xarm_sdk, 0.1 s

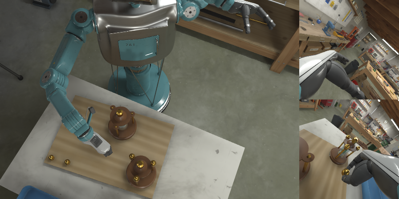R 649 -222 161, 0 0 -100, 75 66 0, 10, tips 15 30 124, 15 65 125, 6 45 65. L 382 423 499, 96 22 -15, 25 -94 23, 96, tips 15 12 123, 21 -106 124, 4 -106 125. Camera 1025 -99 1437, -41 7 -91, 16 99 0
right.set_servo_cartesian([649.4, -221.8, 160.8, 179.9, 0.3, 131.0])
right.set_gripper_position(87)
right.move_thumb(14.9, 30.0, 124.2)
right.move_index(15.4, 65.0, 125.0)
right.move_middle(6.4, 44.5, 64.9)
left.set_servo_cartesian([382.0, 423.3, 499.5, 123.5, -74.2, 70.3])
left.set_gripper_position(850)
left.move_thumb(15.1, 11.9, 123.1)
left.move_index(21.2, -105.6, 124.3)
left.move_middle(4.1, -106.2, 125.3)

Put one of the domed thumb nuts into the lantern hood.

right.set_servo_cartesian([614.0, -188.1, 190.0, 180.1, -0.2, 138.0])
right.set_gripper_position(0)
right.move_thumb(15.9, 40.5, 121.2)
right.move_index(16.9, 54.5, 122.1)
right.move_middle(6.4, 44.8, 64.0)
